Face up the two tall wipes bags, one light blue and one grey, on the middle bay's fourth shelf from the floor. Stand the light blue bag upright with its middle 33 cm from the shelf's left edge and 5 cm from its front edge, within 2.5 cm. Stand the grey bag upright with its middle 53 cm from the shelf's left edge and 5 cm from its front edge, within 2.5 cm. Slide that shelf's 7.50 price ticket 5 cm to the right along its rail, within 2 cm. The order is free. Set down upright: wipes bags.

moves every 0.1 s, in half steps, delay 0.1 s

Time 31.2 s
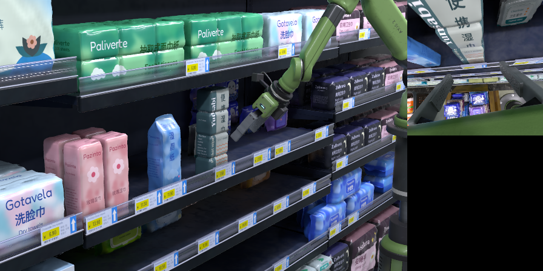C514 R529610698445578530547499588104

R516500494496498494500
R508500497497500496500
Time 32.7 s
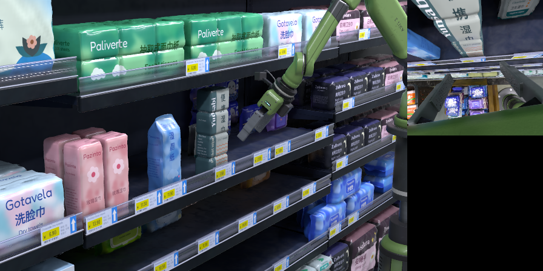C514 R532609697448581527546500589104

done
